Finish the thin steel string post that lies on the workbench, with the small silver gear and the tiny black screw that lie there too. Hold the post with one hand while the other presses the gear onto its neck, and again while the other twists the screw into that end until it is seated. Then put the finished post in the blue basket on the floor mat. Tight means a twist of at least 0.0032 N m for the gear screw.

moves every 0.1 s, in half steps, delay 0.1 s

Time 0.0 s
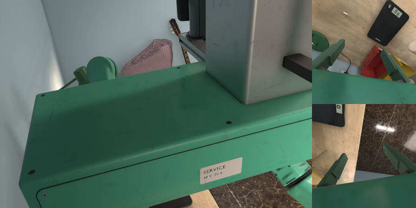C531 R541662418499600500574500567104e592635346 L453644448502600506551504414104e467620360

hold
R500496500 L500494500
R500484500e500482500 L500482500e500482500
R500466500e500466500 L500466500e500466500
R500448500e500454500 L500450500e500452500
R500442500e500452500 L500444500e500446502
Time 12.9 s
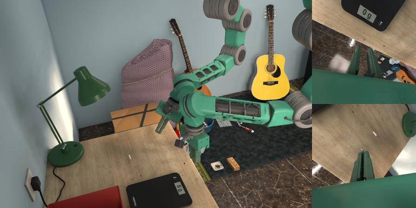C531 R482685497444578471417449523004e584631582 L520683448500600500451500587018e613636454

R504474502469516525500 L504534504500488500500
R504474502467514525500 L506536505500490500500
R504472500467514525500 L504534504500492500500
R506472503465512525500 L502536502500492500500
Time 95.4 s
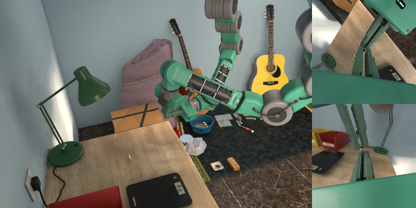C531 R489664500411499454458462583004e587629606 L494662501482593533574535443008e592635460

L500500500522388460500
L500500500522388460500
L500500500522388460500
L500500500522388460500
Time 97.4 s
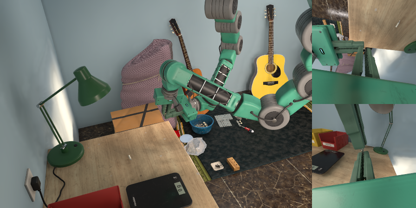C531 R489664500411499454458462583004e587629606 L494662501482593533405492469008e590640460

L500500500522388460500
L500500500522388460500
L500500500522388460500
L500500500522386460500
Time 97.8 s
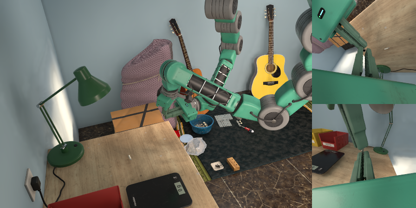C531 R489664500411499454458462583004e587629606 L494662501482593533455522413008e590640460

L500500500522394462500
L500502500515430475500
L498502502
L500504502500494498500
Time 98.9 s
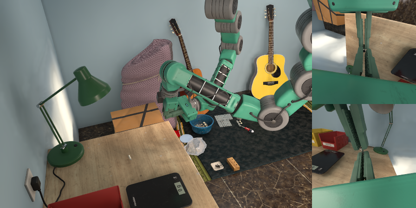C531 R489664500411499454458462583004e587629606 L494663502482593533517536408008e590641460

hold
hold
hold
hold
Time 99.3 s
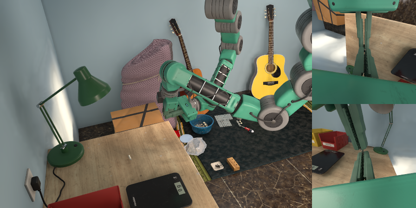C531 R489664500411499454458462583004e587629606 L494663502482593533518536408005e590641460

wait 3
L500500500500500500506
hold
L500500500495524508500
L500502500488564523500
L500502500482596534500
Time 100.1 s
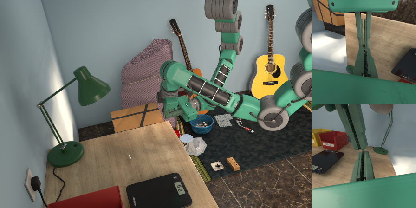C531 R489664500411499454458462583004e587629606 L494663502482593533507534406005e590641460

L500502500480608538500
L500502500478612540500
L500502500477614542500
L500502500478612540500
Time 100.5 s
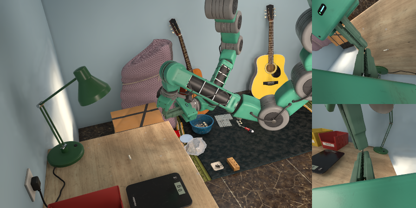C531 R489664500411499454458462582004e587629606 L494663502482593533443518420005e590640460

L500502500478612540500
L500502500478612540500
L500502500478612540500
L500502500478612540500
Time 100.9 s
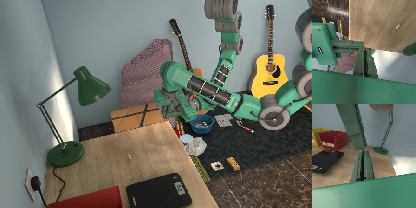C531 R489664500411499454458462582004e587629606 L494663502482593533402484492005e590639460

L500502500478612540500
L500502500477614542500
L500502500477612542500
L500502500478612540500
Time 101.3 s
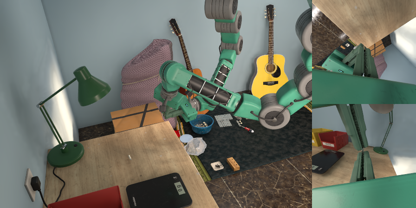C531 R489664500411499454458462582004e587629606 L494663502482593533425465557004e591639460

L500502500478612540500
L500502500478612540500
L500502500478612540500
L500502502478614540500
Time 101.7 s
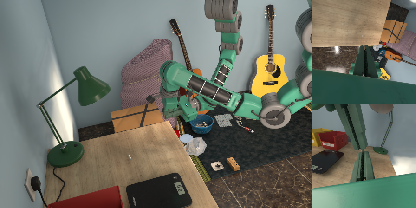C531 R489664500411499454458462582004e587629606 L494663502482593533496466594004e591638460

L500502502478612540500
L500502500478612540500
L500502500478612540500
L500502500478614540500
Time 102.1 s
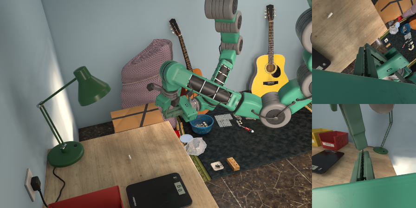C531 R489664500411499454458462582004e587629606 L494663502482593533570488571004e591637460

L500502500478612540500
L500502500478612540500
L500502500478612540500
L500502500478612540500
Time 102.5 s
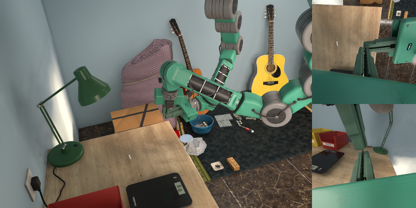C531 R489664500411499454458462582004e587629606 L494663502482593533597522492004e592636460

L500502500478612540500
L500502500483588530500
L500504500490548515500
hold
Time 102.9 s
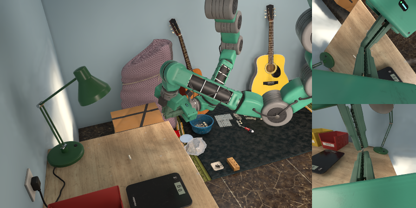C531 R489664500411499454458462582004e587629606 L494663502482593533567536435004e592635460

L500502500
L500502500500500500500
hold
hold
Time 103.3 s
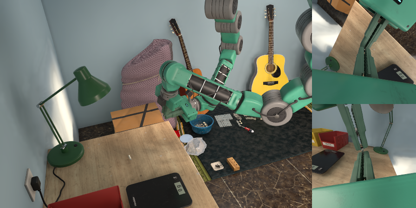C531 R489664500411499454458462582004e587629606 L494663502482593533561537430004e592635460

L500502500500498500510
L500502500500498500506
hold
hold
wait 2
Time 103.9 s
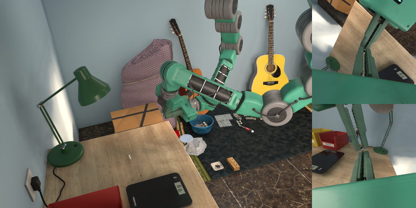C531 R489664500411499454458462582004e587629606 L494663502482593533561537430009e592635460

hold
L500494500
L500492498502492498497
L500492498508456485500
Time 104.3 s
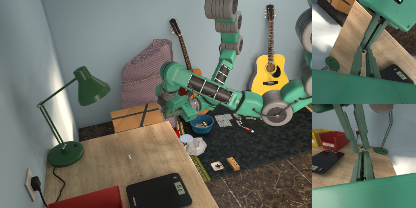C531 R489663500411499454458463583004e587629606 L494663502482593533561537430011e592635460

L500498498515418469500
L500498500522394462500
L500500500522388460500
L500500500522386460500
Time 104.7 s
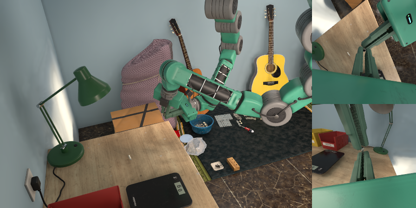C531 R489663500411499454458462583004e587629606 L494662501482593533590529469008e592636460

L500500502522388460500
L500500500522388460500
L500500500522388460500
L500500500522386460500
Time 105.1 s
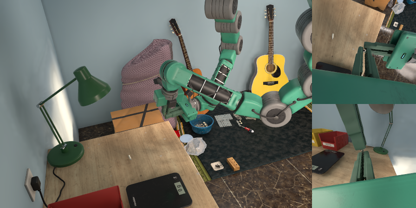C531 R489664500411499454458462582004e587629606 L494662502482593533590501545008e591637460

L500500500522386460500
L500500500523386458500
L500500500523386458500
L500500500522386460500
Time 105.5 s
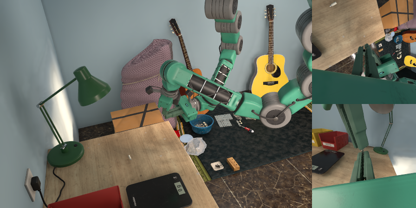C531 R489664500411499454458462583004e587629606 L494662502482592533530473592008e591638460

L500500500520386460500
L500500500522388460500
L500500500522388460500
L500500500523386458500
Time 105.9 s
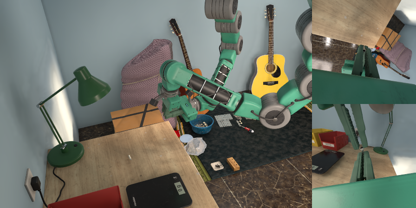C531 R489664500411499454458462583004e587629606 L494662502482593533451462579008e591639460

L500500500523386458500
L500500500522386460500
L500500500522388460500
L502500500522386460500
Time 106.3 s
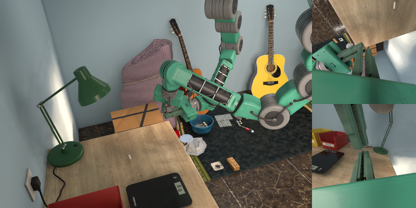C531 R489664500411499454458462582004e587629606 L494662501482593533404476514008e590639460

L500498500522388460500
L500500500522386460500
L498500500522386460500
L500500500522388460500
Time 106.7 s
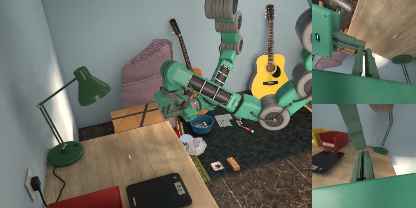C531 R489664500411499454458462583004e587629606 L494662502482593533420506440008e590640460

L500500500522394462500
L500504500515430473500
L500506502505470488500
L498504502
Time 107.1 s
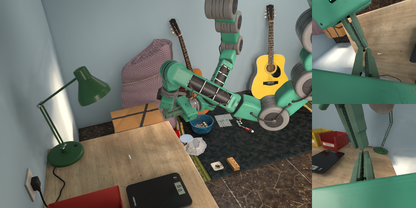C531 R489664500411499454458462583004e587629606 L494662502482593533479529407008e590641460

L500504502
hold
L500502500
hold
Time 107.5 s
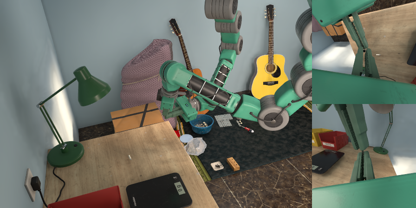C531 R489664500411499454458462582004e587629606 L494663502482593533482530406008e590641460

hold
L500500500500500500492
hold
hold
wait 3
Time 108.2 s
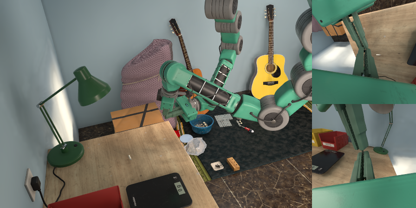C531 R489664500411499454458462582004e587629606 L494663502482593533482530406005e590641460

hold
hold
L500502500500500500506
hold
L500502500495524508500
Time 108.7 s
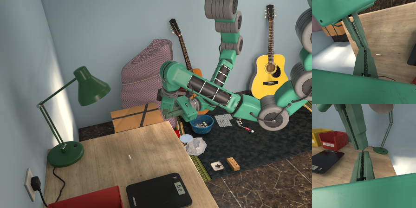C531 R489664500411499454458462582004e587629606 L494663502482593533481530406004e590641460

L500502500488564523500
L500502500480598534500
L500502500478610540500
L500502500478612540500
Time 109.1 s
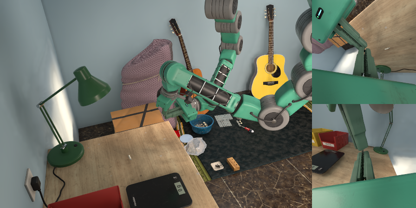C531 R489664500411499454458462582004e587629606 L494663502482593533438515423005e590640460

L500504500478612540500
L500504500478614540500
L500504500478614540500
L500502502478614540500
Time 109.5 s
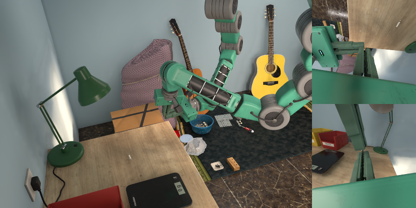C531 R489664500411499454458462582004e587629606 L494663502482593533402485489005e590640460

L500502502478614540500
L500504502478614540500
L500504500478614540500
L500504500478612540500
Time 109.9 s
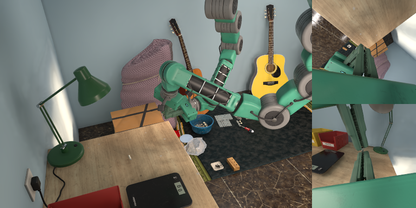C531 R489664500411499454458462583004e587629606 L494663502482593533430464562005e590639460

L500502502478612540500
L500504502478614540500
L500504502478614540500
L502504500480614540500
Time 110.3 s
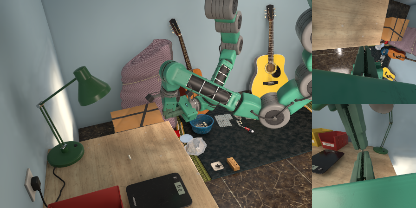C531 R489664500411499454458462583004e587629606 L493663502482593533503468595005e591638460

L502504500480614540500
L500504500478614540500
L500504500478612540500
L500504502477614542500
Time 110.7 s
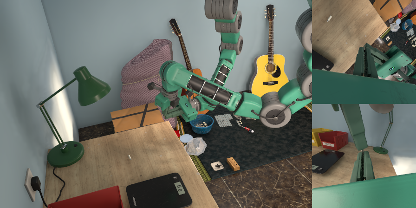C531 R489664500411499454458462582004e587629606 L493663502482593533575491566005e591637460

L500504500478614540500
L500504500483590532500
L500504500490548517500
hold
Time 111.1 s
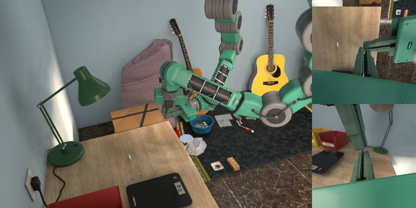C531 R489664500411499454458462583004e587629606 L493663502482593533598518504005e591637460

hold
hold
L500504502493540513500
L500504502483582528500
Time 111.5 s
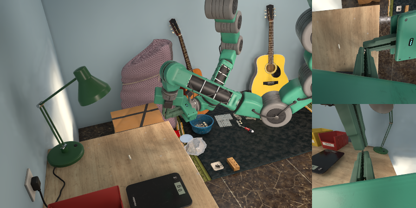C531 R489664500411499454458462582004e587629606 L494663502482593533598520499004e592637460

L500504500478606538500
L500504500480602536500
L500504500488568523500
L500504502495530510500
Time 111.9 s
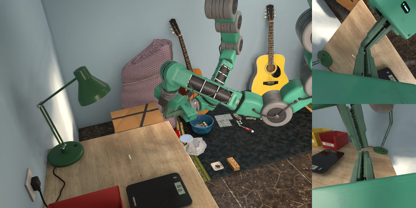C531 R489664500411499454458462582004e587629606 L494663502482593533569536437005e592636460

hold
L500504502500500500500
hold
L500504500500500500510
hold
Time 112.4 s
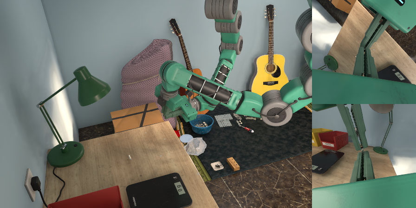C531 R489664500411499454458463583004e587629606 L493663502482593533564537432004e592636460

hold
hold
hold
hold
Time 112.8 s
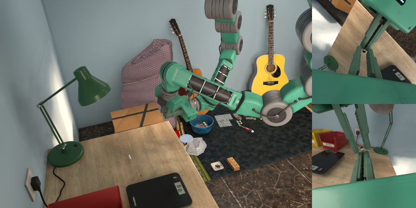C531 R489663500411499454458463583004e587629606 L493664502482593533564537432016e592636460

hold
hold
R501504506503500494500 L505482492
R501506510505500490500 L510466481500498500500
R503506512508500485500 L514452465498492502500
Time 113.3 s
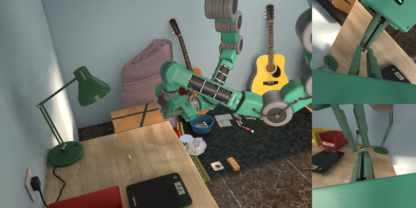C531 R489664501411502454457463582004e588628607 L494660500482593533564537433016e592635459

R503508514510502481500 L517454454494484501514
R502508516513502475500 L520460446490474503500
R502510516515502473500e523484506 L520470442487468505500
R503508514515500471500e524488503 L520480440487464507500e539498492
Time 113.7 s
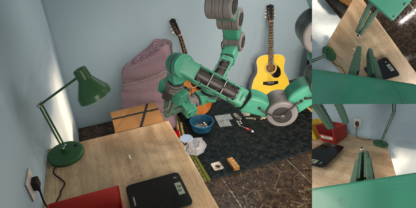C531 R490665503412517455452463580004e590625609 L497653492476594526572535440016e595635458

R505508513515500471500e524492499 L519484438487464507500
R503506514513500471500e523492492 L519488436487462507500
R505510515515502473500e519494488 L519492436489464509500
R505508515515502473500e518496484 L521498432489464511500
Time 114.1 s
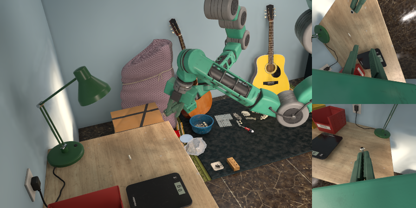C531 R490667506418539459445465576004e596623608 L502650478466593510584535459030e605635456

R505508513515500471500e516500478 L522500428491464511500
R505508513513500471500e517504472 L524502422491464513500
R505508513515500471500e513510469 L525504416491466513500
R505508513515500471500 L530510409490466515500
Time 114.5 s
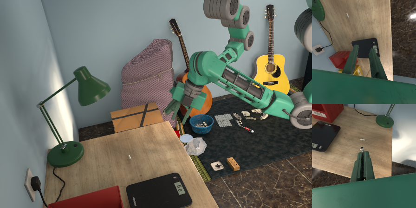C531 R491668509425555463440469574004e599623604 L506650465458591497588540475030e614637454

R505508515515500471500 L531514401492466515500
R506508517515500471500 L533516395494468515500
R506508517515502473500 L533518395494472515500
R504506517512502477500 L530518407495478512500
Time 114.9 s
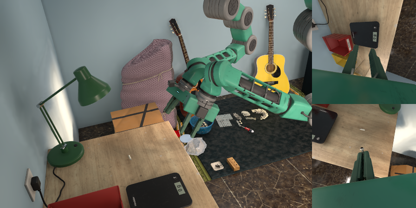C531 R492670512438572469434474571004e600625597 L512653445451586483587548493030e627638454

R503506514510500481500 L526518422497484510500
R503504514508500485500 L518512444497490506500
R503502508507500489500e492518483 L514510461498494504500e513496507
R502502504e493512491 L506504481e505500507
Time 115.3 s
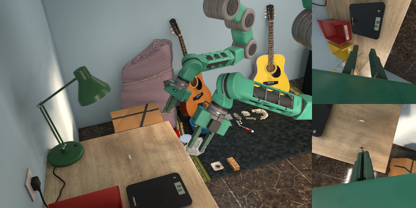C531 R493671514447581474432478570004e599628591 L517656431448582476585553500030e637637457

Re496510496 Le504500502
R500500502
hold
hold
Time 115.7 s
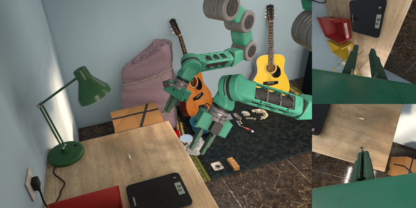C531 R493671515449582475431478569004e598630590 L517656429448582475584554501030e638637458

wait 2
B499498500
B496495500
B494491500
B491486500
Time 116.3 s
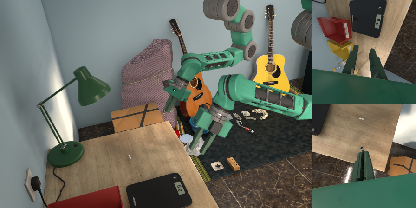C531 R493671515448582475431477569004e598630591 L517656430448582475584554501030e638637459

B489482500
B486478500
B483475500
L500500500 B480472500
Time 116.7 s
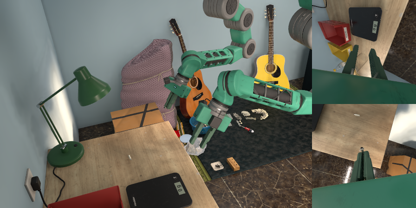C531 R494671524448582475431477569004e599630599 L518656438448582475584554501030e639637467

B479468501
B477464501
B475461500
B472459500
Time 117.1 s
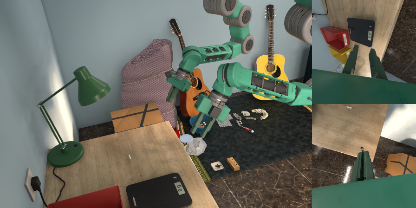C531 R496671539448582475431477569004e602630615 L521656454448582475584554501030e641637483

B469455500
B468452500
B466449500
B465447501
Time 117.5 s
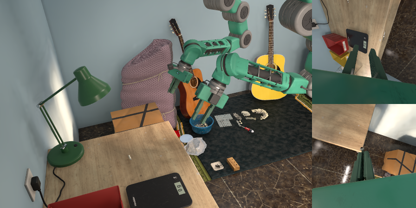C531 R500671561448582475431478569004e605630637 L524656476448582475584554501030e645637505

B464445501
B462443501
B461441500
B459439500
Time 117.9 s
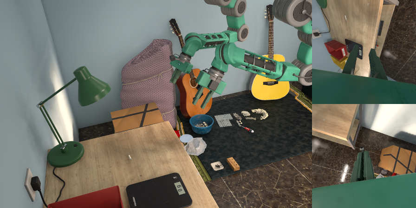C531 R503671588448582475431477569004e608630664 L528656503448582475584554501030e648637532

B458437500
B458437501
B458436501
B457435501
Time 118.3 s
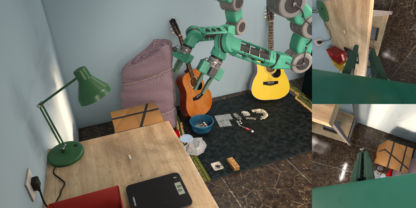C531 R508671619449582475431477569004e613630695 L532656534448582475584554501030e653637563

B457435500
B457435500
B456434500
B457435501
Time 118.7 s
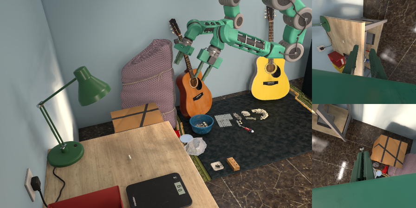C531 R512671651448582475431478569004e617630727 L537656566448582475584554501030e657637595

B458436501
B458436500
B458438500
B459439500
